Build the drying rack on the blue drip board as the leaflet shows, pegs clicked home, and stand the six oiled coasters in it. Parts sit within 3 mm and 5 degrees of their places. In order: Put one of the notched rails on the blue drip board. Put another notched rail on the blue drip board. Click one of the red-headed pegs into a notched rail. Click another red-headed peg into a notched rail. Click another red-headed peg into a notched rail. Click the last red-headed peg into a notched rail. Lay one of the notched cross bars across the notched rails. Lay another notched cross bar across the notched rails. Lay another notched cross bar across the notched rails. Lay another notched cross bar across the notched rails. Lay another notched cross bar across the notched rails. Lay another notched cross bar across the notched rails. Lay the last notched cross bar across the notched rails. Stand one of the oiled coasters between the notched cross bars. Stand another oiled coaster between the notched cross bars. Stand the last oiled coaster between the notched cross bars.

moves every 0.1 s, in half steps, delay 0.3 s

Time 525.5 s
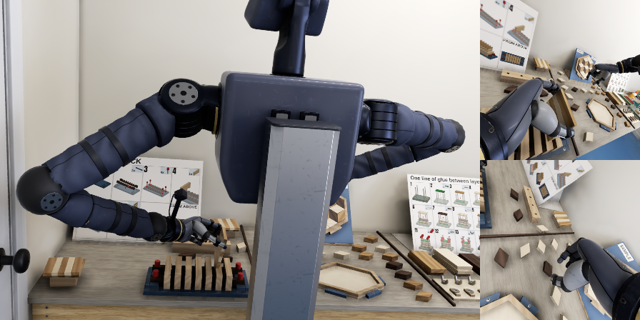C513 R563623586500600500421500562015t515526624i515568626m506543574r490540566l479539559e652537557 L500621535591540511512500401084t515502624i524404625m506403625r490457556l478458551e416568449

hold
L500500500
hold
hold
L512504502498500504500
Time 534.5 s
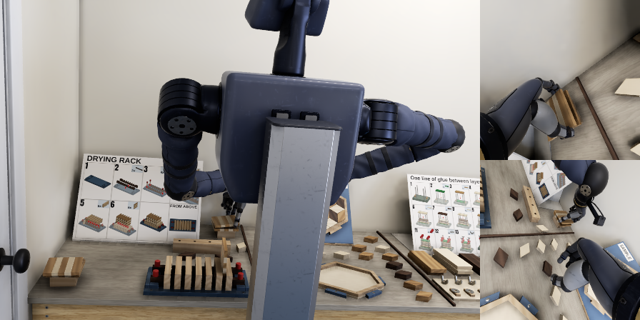C513 R563624586500600500421500562015t515526624i515568626m506543574r490540566l479539559e652537557 L506640629485599494524498403084t515502624i524403625m507403625r490460562l479461556e466588546

L478466398512506436500r500499497l500500498e398516372
L478470396512504436500e404502362
L478472390512504436500
L476474386512506434500r499499499l500499499
L476476380510506436500
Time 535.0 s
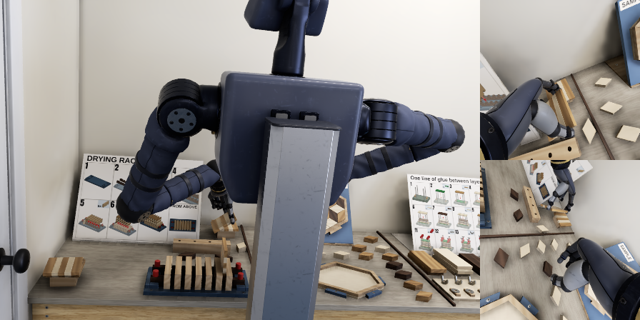C513 R563623586500600500421500562015t515526624i515568626m506543574r490540566l479539559e652537557 L503629605536593504519497402084t515502624i524403625m507403625r491460558l479460553e439597517

L476476376510504440500
L476478376510502450500r500498499l500499499
L476482376506502460500
L478484374504502476500
L478488374502500490500
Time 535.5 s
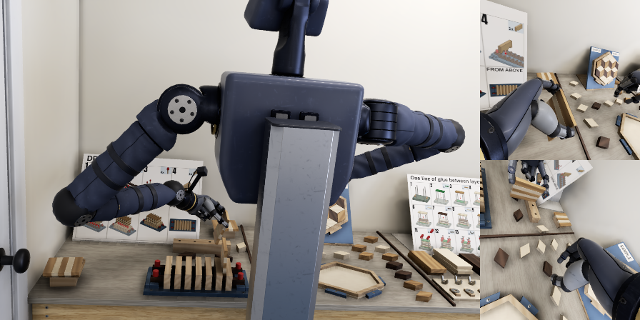C513 R563623586500600500421500562015t515526624i515568626m506543574r490540566l479539559e652537557 L499621573582557510512499401084t515502624i524403625m507403625r490458556l478459551e416584480

L484496388
L488508410
L496520450
L502530492
L504524508
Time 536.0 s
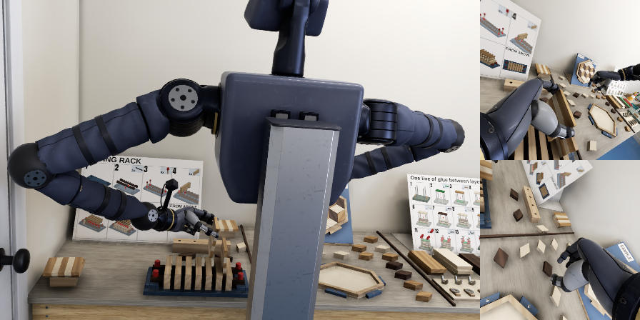C513 R563623586500600500421500562015t515526624i515568626m506543574r490540566l479539559e652537557 L494616539591540511512500401084t515502624i524403625m507403625r490457556l478458550e403559463

hold
L500504500
L500502498
hold
hold
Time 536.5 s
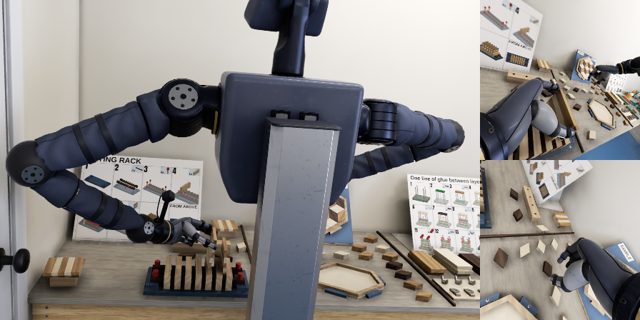C513 R563623586500600500421500562015t515526624i515568626m506543574r490540566l479539559e652537557 L494621534591539511512500401084t515502624i524403625m507403625r490457556l478458550e404559462

L520504504496502508500
L536508504494502518500
L526506500
L512504498498500504500
L506506500
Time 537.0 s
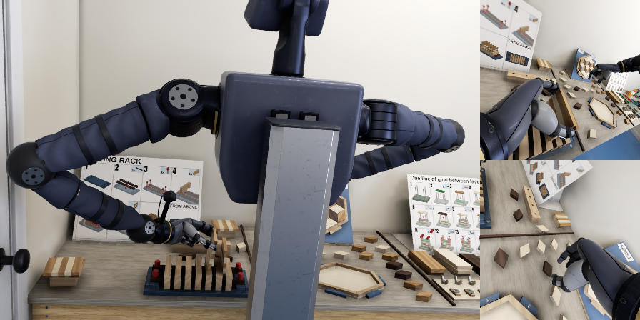C513 R563623586500600500421500562015t515526624i515568626m506543574r490540566l479539559e652537557 L495622534590542510511499401084t515502624i524403625m507403625r490457556l478458550e405561461

L502506504
L498508502502500492500i500513502m499510500
L492512498502500484500
L482518498502500478500
L478520498504500474500
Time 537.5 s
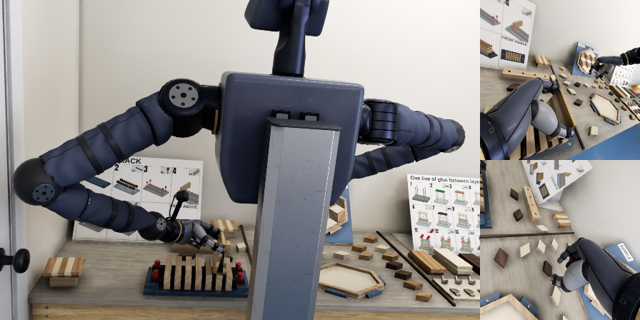C513 R563623586500600500421500562015t515526624i515568626m506543574r490540566l479539559e652537557 L499624535588547508511498401084t515502624i524403625m507403625r490457556l478458550e411566456

L482518498502500478500
L490516496500502486500
L496510498
hold
L500502500500500500500
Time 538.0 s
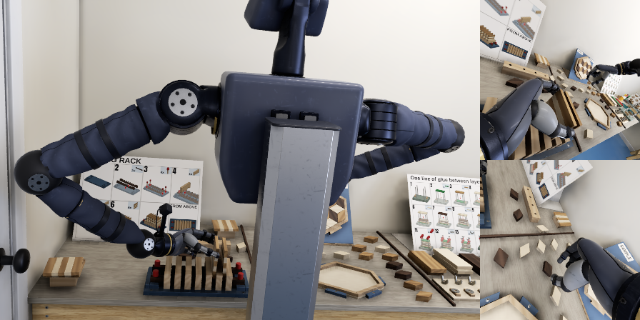C513 R563623586500600500421500562015t515526624i515568626m506543574r490540566l479539559e652537557 L496628534595529510511498401084t515502624i524403626m506403625r490457556l478458550e404565469

hold
hold
Lt500484501i499509501m500508500
Lt500495500i500503500m500503500
Lt500501500i500499500m500499500
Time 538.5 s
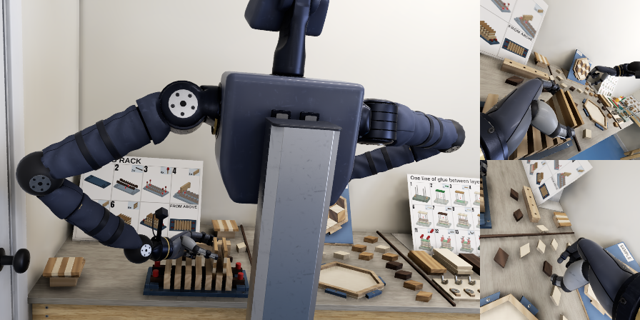C513 R563623586500600500421500562015t515526624i515568626m506543574r490540566l479539559e652537557 L495629534596526509510498400084t515502624i525404626m506403625r490457556l478458550e404566470

L500500500t500502500i500498500m500498500
Lt500503500i500496500m500496500
Lt500503500i500496500m500496500
Lt500508499i499494499m500493500r500502504l500501503
hold
Lt500504499i499497499r500502507l501502506
Lr500500504l500501503
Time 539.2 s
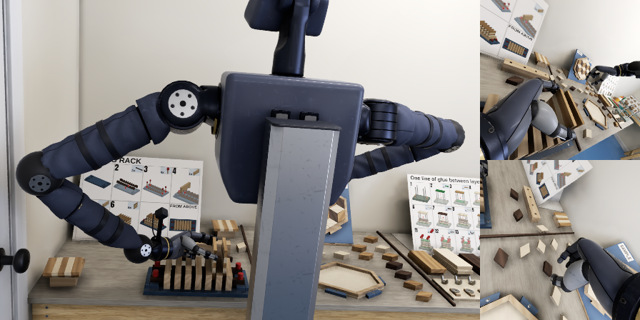C513 R563623586500600500421500562015t515526624i515568626m506543574r490540566l479539559e652537557 L495629534596526509510498400094t515507624i525398625m507399625r490457556l478458551e404566470

Lr500500503
Lr500500502l500500502
Lr500500502
Lr500500502
Lr500500502l500500502
hold
Lr500501501
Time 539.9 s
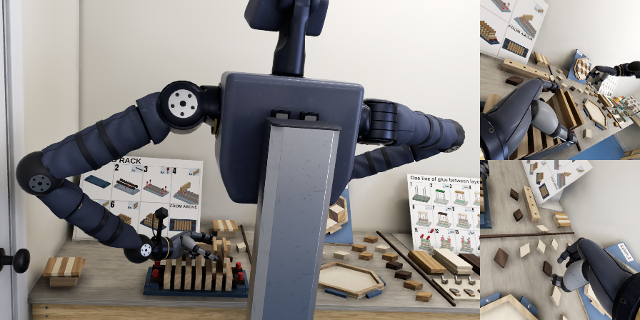C513 R563623586500600500421500562015t515526624i515568626m506543574r490540566l479539559e652537557 L495629534596526509510498400096t515512623i524394624m507394625r490459564l478460557e404566470

Ll501500501
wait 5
L498500500
L494498500
L482488500
L470476506
L474470532
L486464564500500504500
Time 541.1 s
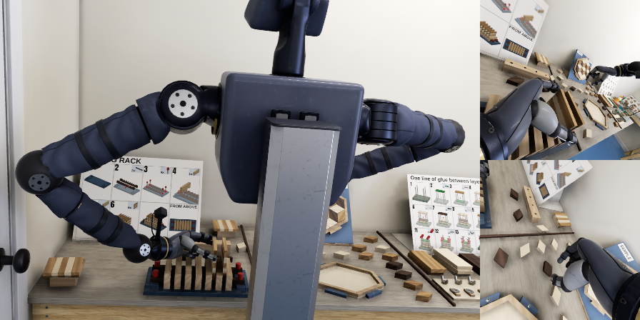C513 R563623586500600500421500562015t515526624i515568626m506543574r490540566l479539559e652537557 L494628534596526509510498400096t515512623i524394624m507394625r490460566l479461560e404565471

L502462592498498516500
L516464606496498530500
L526466604494500538500
L526472598494500544500e546582508
L524478598494498550500e554592544
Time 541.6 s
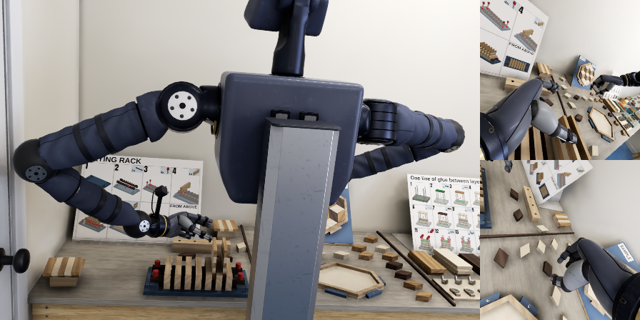C513 R563623586500600500421500562015t515526624i515568626m506543574r490540566l479539559e652537557 L490620550593534509511498401096t515512623i524394624m507394625r490460566l479461560e400560475

L526482606492496554500e562594590
L530486610492496558500e572586628
L534492610492496560500e582566652
L536496608490496560500
L536500604490498560500
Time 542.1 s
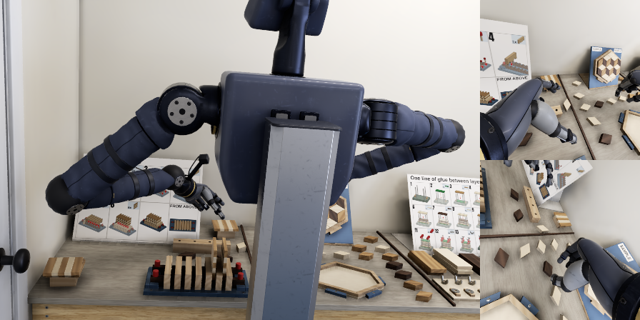C513 R563623586500600500421500562015t515526624i515568626m506543574r490540566l479539559e652537557 L497614579569572506513497401096t515512623i524394624m507394625r490460566l479461560e412581486

L536510602492498560500
L534520600492498560500
L532532596492498558500e598458620
L528550594492498556500e598450602
L518568582494498546500e592464568
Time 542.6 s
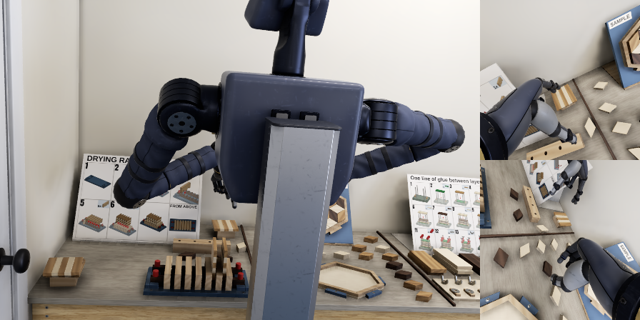C513 R563623586500600500421500562015t515526624i515568626m506543574r490540566l479539559e652537557 L505616609520598500517497402096t515512623i524394624m507394625r490460566l479461560e438590529

L506586558498498528500e572486532
L494588534500500514500
L488572512
L488550500
L492528496
